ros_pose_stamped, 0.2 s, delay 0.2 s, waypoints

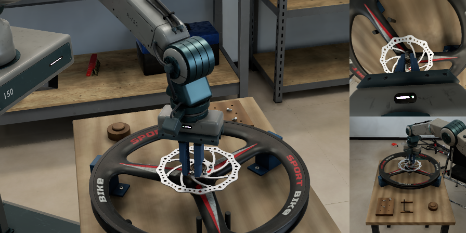R 720 -202 109, -1 0 -100, -99 -14 1, 13. Camera 1099 -1018 745, -39 77 -50, 90 42 -5
pose: {position: {x: 0.7195, y: -0.2023, z: 0.1086}, orientation: {x: 0.755, y: -0.655, z: -0.003, w: 0.001}}
gripper: {position: 0.0127}

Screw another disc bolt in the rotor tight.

pose: {position: {x: 0.7191, y: -0.2024, z: 0.1083}, orientation: {x: 0.721, y: -0.693, z: -0.003, w: 0.001}}
gripper: {position: 0.0000}
